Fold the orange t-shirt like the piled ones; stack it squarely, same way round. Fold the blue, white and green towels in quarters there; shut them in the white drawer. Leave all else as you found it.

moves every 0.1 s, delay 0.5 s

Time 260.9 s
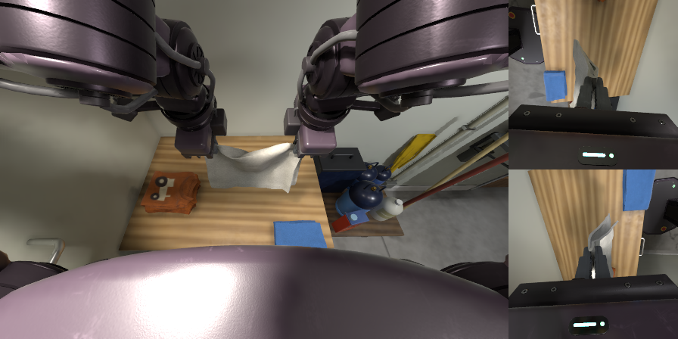C558 R524575311501597526500526403005e595495273 L477575311500596526500474596005e406496273 E500558

hold
hold
hold
hold
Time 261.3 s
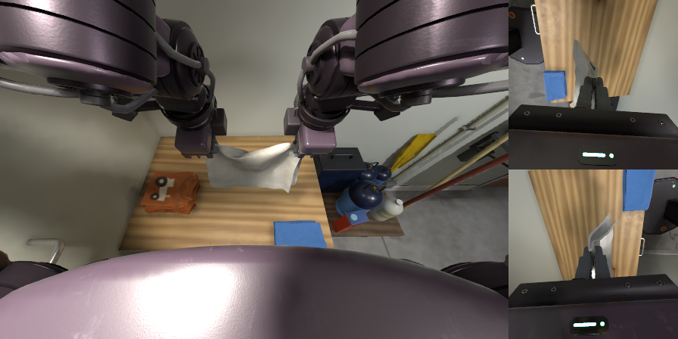C558 R524575311500597526500526403005e594495273 L477575311500597526500474597005e405496273 E500558

hold
hold
hold
hold
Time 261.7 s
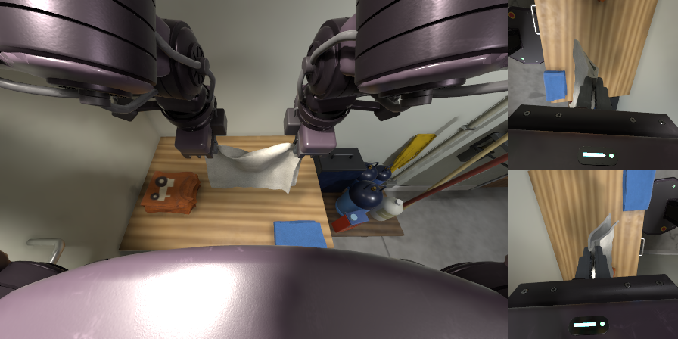C558 R524575311501597526500526403005e594495273 L477575311500596526500474596005e405496273 E500558

hold
hold
hold
hold
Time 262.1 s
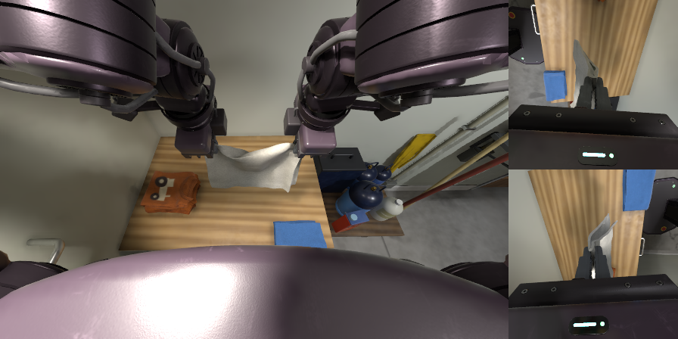C558 R524575311500597526500526403005e594495273 L477575311500596526500474596005e405496273 E500558

R503502505500502500500 L502503509500502500500
R506506513501504500500 L505506520500505500500
R508509518501506501500 L508508527500506500500
R509510519500507500500 L509510530500507500500
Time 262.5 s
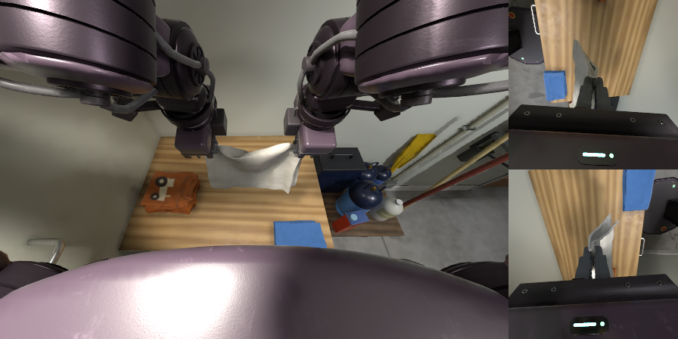C558 R524575311500597526500526403005e594495273 L477575311500596526500474596005e405496273 E500558

R510511520500507500500 L509512531501508500500e513504515
R510513520501508500500 L509513532501508500500e514504515
R510515520501508500500 L510515533501508500500
R510517520501508500500 L511516534501508500500
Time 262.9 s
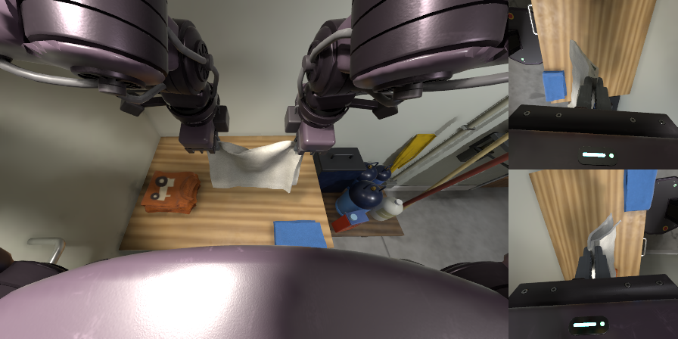C558 R525577314501596526497526404005e594496275 L478577316501597526503474597005e407497277 E500558

R510519521501509500500 L512519535501509500500
R510521521501509500500e493508513 L513521536501509500500
R510523521500509500500e493508514 L514523535501509499500
R510524519501509500500e494511515 L514524533501509499500
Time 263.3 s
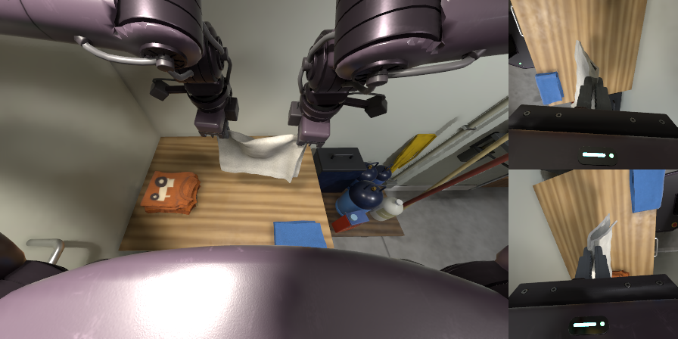C558 R529582323504597526487526404005e594498278 L481582330504597525513474596005e412499282 E500558

R509525517501509500500 L513525531501509500500
R509526516501509500500 L514526530501509500500
R509526515501509500500 L515526528501509499500e525518516
R509527513501509500500 L515527526501509499500
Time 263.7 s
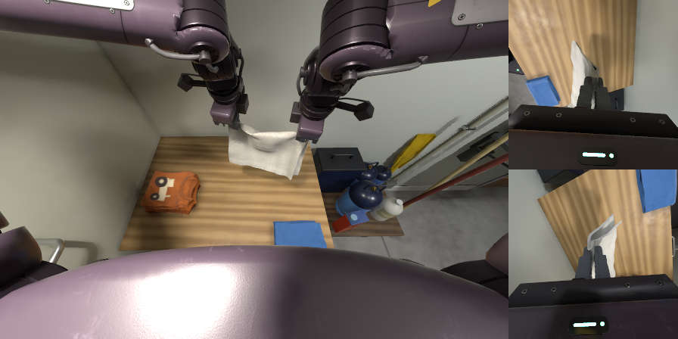C558 R534591333507596526475527407005e592502283 L487591346507597525525474593005e420503292 E500558

R508527511501508500500 L514527523502509499500
R507528510501507500500 L513528521502508500500
R506528509502507500500 L513528519502507499500e520531514
R506529507502507499500e496524515 L513529517502507499500e517533512
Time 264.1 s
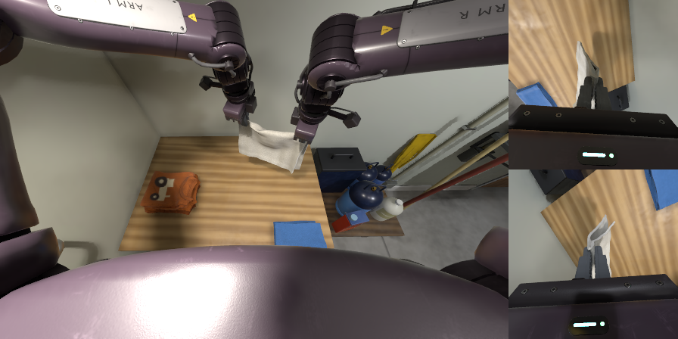C558 R538603342511596524462527411005e589507290 L493603361510596524538474589005e429511300 E500558

R506529506502507498500e498528515 L511529514502507499500e516533510
R505529505502506498500e499530513 L511529512502506498500e514533508
R504527504503505499500 L510527511503505498500e513532506
R504525503503505499500 L509525509503505498500e515528504
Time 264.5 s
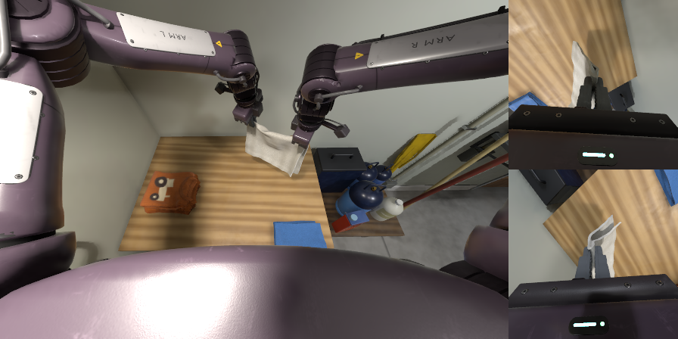C558 R542615348514596524452527417005e587514295 L499616373514596524548473583005e439520305 E500558

R503522502502504499500e496521508 L507522506502504498500e512525502
R502519500502503499500e499524506 L506518504502503499500e511524502
R502510499501502499500e499516504 L502511502502502499500
R500502499
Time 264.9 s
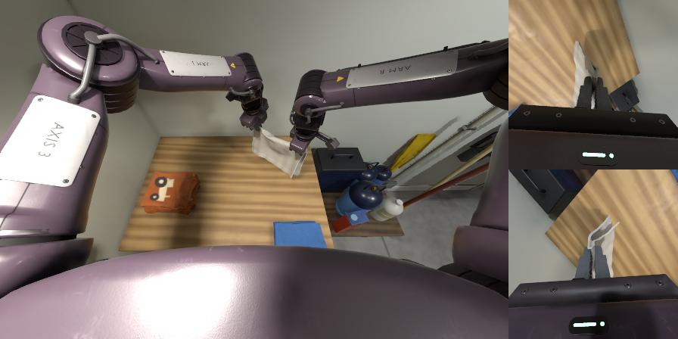C558 R545629351518595524445531423005e587526301 L505629380518595524556470577005e445534309 E500558

hold
hold
hold
hold
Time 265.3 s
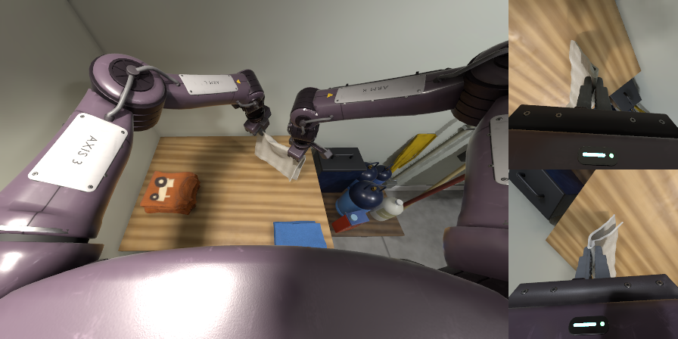C558 R546640353521594526441534427005e586534304 L509639384521594526560467573005e449544311 E500558

hold
hold
hold
hold
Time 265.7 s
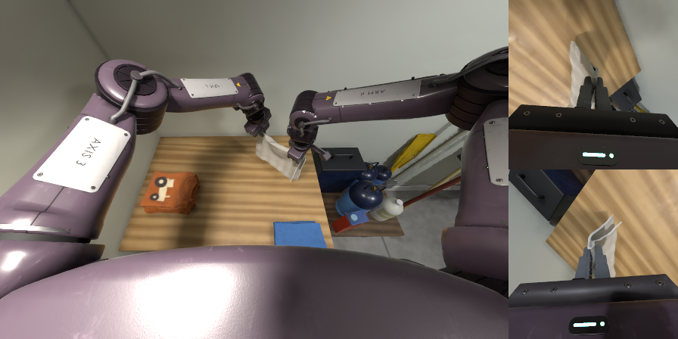C558 R547641353522594526440534427005e586536304 L509641384522594527560465572005e449545311 E500558

hold
hold
hold
L499499498
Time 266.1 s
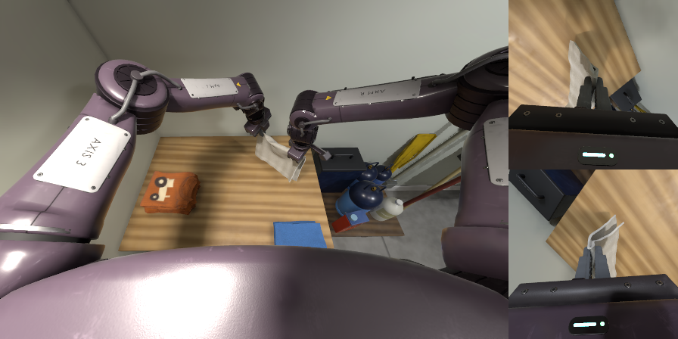C558 R547641353522594526440534427005e586536304 L509641384522594527560466572005e449545311 E500558

hold
R499501498 L499501498
R498506497 L497507497
R497512495 L495513495
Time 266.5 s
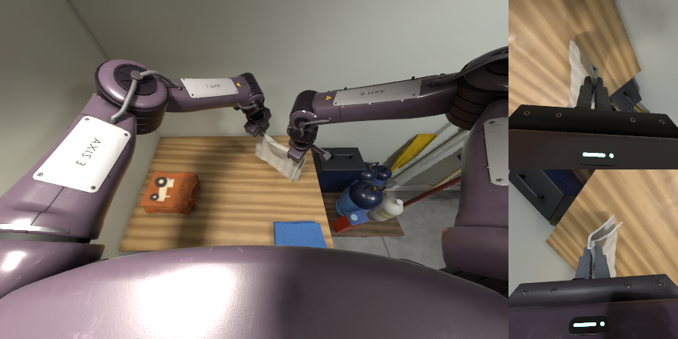C558 R547641353522594526440534427005e586536304 L509641384522594527560466572005e449545311 E500558

R496517493 L493516495
R496518493 L493517494
R495518491 L492518492
R493518490 L491518490
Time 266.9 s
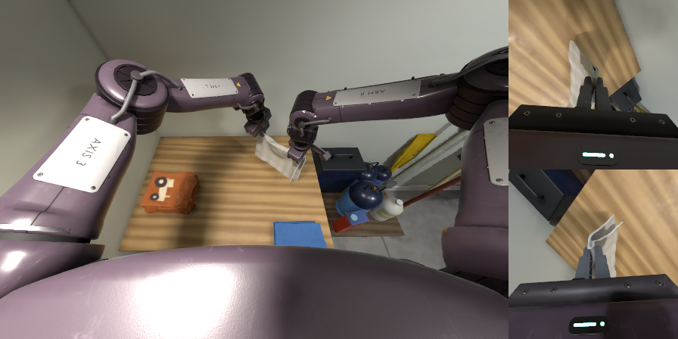C558 R547641353522594526440534427005e586536304 L509641384522594527560466572005e449545311 E500558

R491518489501500500500 L490518489
R490517488502501499500 L489517488
R488516485502501498500e483511506 L488517485502500499500
R486516482502500498500e482512507 L486516482503500498500
